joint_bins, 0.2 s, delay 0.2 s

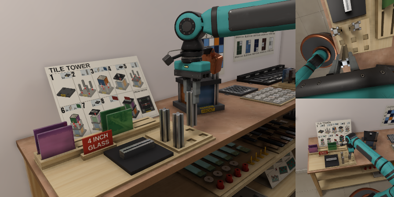R joints -36 -16 110 0 86 115, 410 259 156, 0 0 -100, 98 19 0, 24. Base. Camera -189 708 371, 87 -42 -27, -45 -89 -5

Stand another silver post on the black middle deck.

148 134 115 129 135 114 0 128 128 128
